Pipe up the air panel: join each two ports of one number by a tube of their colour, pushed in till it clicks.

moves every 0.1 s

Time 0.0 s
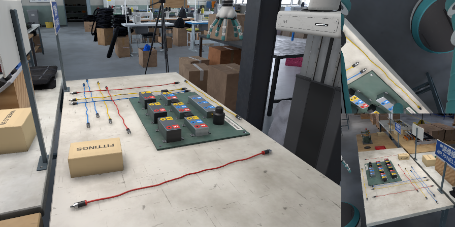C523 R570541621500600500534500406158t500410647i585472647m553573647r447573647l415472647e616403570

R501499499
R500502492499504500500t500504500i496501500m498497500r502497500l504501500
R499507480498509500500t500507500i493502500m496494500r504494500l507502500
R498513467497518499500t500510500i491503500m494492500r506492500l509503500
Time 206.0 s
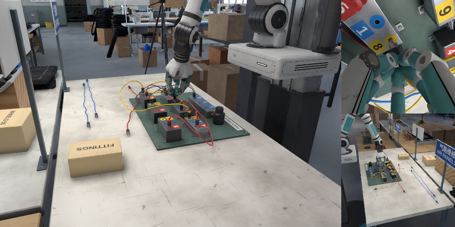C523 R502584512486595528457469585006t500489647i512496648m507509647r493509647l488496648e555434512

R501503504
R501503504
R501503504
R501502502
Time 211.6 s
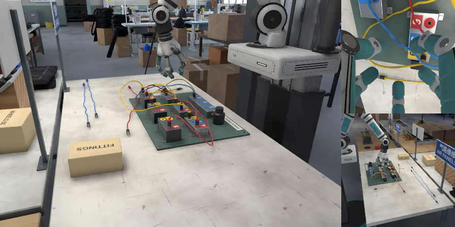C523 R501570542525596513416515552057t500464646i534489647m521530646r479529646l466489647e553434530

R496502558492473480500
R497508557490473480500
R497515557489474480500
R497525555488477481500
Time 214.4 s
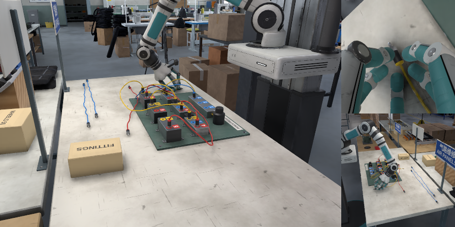C523 R503601587561576520427564476022t500481647i519494647m513515646r488514646l481494647e520470554

R500503499t500510500i489503499m493494501r507494500l511503499
R499502500t500505500i494502499m497498501r504497500l506502499
R499502500t500504500i496501499m497498501r503498500l504501499
R499502499t500504498i494502497m496498498r504497498l506502497
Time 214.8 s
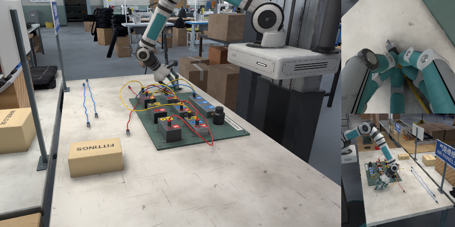C523 R502602587562576520427565476008t500488647i512495647m509508646r492508646l488495647e519471554

R499501499t500513493i482506489m489489491r511487490l518506489
Rt500521486i471510478m483480480r518479479l529510478
R500500500t500517489i477508483m486483485r515482484l523509483
R501500500t500511493i483506489m490488490r510487489l517506489
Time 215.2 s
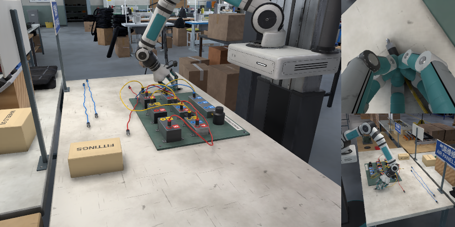C523 R502603586562576520427565477002t500491645i509497645m507507645r494507645l491497645e519472554

Rt500501500i498501499m498500500r502499499l502501499
R501497500t500503498i494502497m496497498r504496497l506502497
R501495500
R501493500
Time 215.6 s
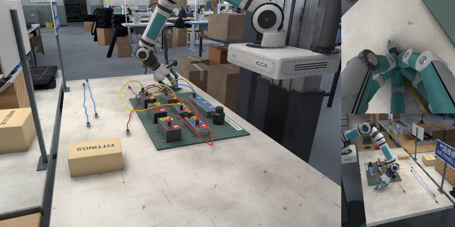C523 R502602587562576520427565476005t500490646i510496646m507508645r494508646l490496646e519471554

R501490500t500505497i492503495m495495496r505494495l508503495
R501486500t500506497i491503495m495494496r506493495l509504495
R501484500t500507496i490504494m494493495r507492494l511504494
R501488500t500507496i489504493m493492494r507491493l512504493
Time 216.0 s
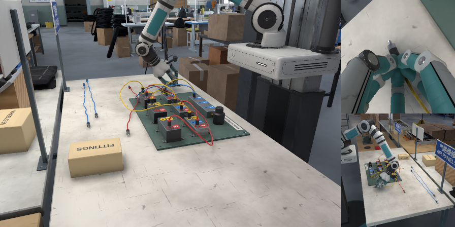C523 R502596587561576520427564476004t500491645i508496645m507508645r494508646l490497646e521467553

Rt500504498i495503497m496496497r505495496l507502496
hold
R501499500i493503496m496495497r505494496l508503496
R501492500t500506497i491503495m495494496r506492495l509503495
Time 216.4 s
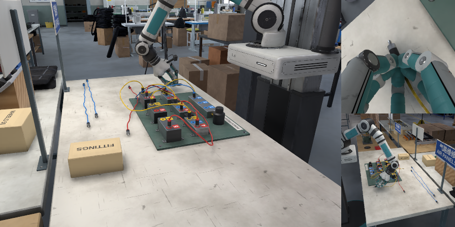C523 R502595587562576520427565476005t500490646i510497646m507509646r494508646l490497646e522467553

R501484499t500507496i490503494m494493495r507491494l510504494
R501486499t500499501i501500501m499500501r500500501l500500501
Rr500501501l500500501
Rm498500501
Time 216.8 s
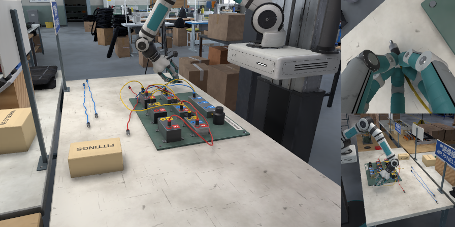C523 R502591587561576520427565477009t500488647i511496647m508510647r492510648l488496648e523464552

Rm497498500l502501499
R501499500m497498499
Rr502498498
R501498500m497497498r503498498
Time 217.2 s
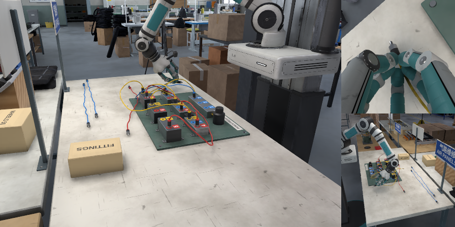C523 R502591587562576520427565476009t500488647i512496648m507510648r492510648l488496648e523464552

Rm496497498
Rr504498498
Rm496497497
Rm496496497
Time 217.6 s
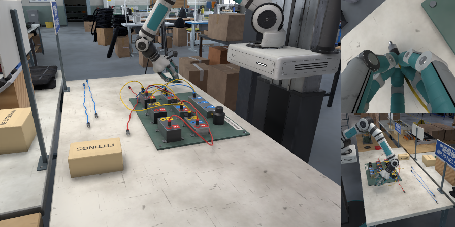C523 R502591587561576520427565477008t500488647i512496648m507510648r492509647l488496648e523464552

Rr505498497
hold
Rm496496497r505498497
Rr506497497
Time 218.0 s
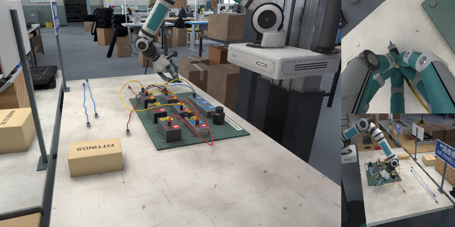C523 R502591587561576520427565477008t500488647i512496648m507509647r492509647l488496648e523464552

Rm496496497
R501495499500500501500
R501484499501501502500r506498497
R502470499503503504500m495496497r507498497
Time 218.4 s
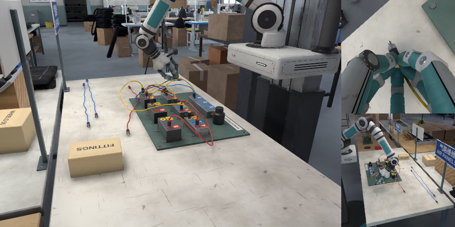C523 R502586586560577520426563478007t500488647i512496648m507509647r492509647l488496648e525461551

R502455499505506506500
R501446494506508508500
R500447480507509509500m495495496
R498457465508510510500r507497497
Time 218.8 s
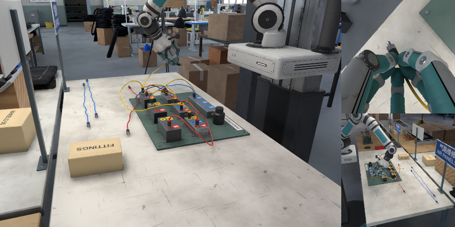C523 R501565580552583521416554494007t500488647i512496648m507509647r493509647l489496648e538445545

R496475451508511511500r508497497
R496489443508513512500
R495496441508514513500m494496496
R495499441507515514500r507498497
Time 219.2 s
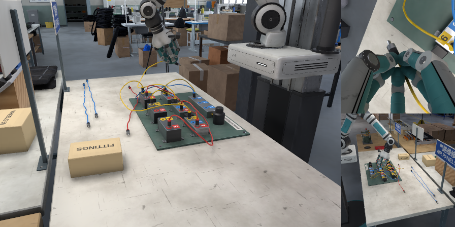C523 R499560556539589523408536517006t500488647i512496648m508509647r494508647l489496648e549436533

R495500440507515515500i498501499m493496496
R495499440506516515500
R495499440505517515500
R495500441505517516500m492496496
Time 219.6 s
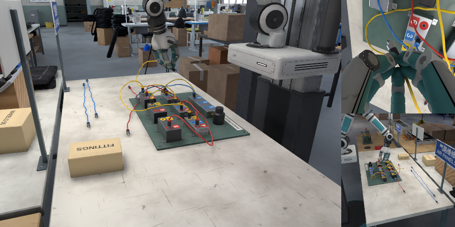C523 R496560529523594525410511542006t500488647i512496648m508509647r494508647l489496648e556432523

R496500441504516516500r507499497
R495499441503516515500
R495500441502516515500m492496496
R494500441502516515500
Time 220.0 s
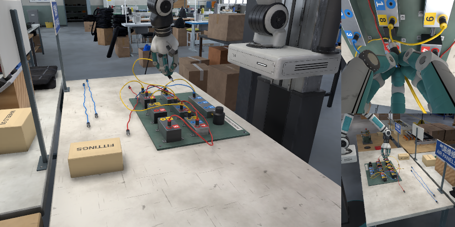C523 R494560502507596527423488563007t500488647i512496648m507509647r494509647l488496648e560431515

R494500441501515514500m491496496
R494501441500514513500
R495504442499513513500
R495511446499512512500
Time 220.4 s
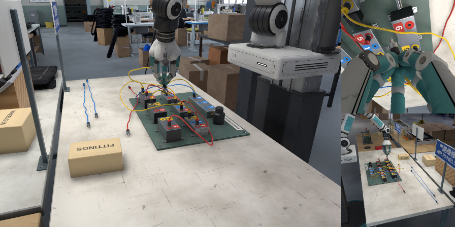C523 R492562475493596527442474577007t500488647i512496648m507509647r493509647l488496648e559434504

R496526457499511510500
R497538471499509509500m491495495
R499535486499506506500
R500524497498503504500
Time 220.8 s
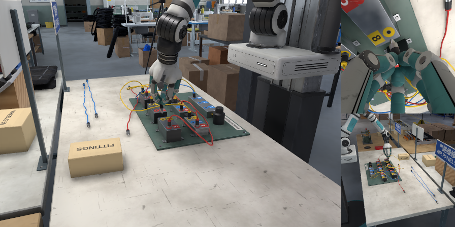C523 R490576464486595528455469583007t500488647i512496648m507509647r493509647l488496648e553441493

R501512502r508498496
hold
R500499501500500500500
hold
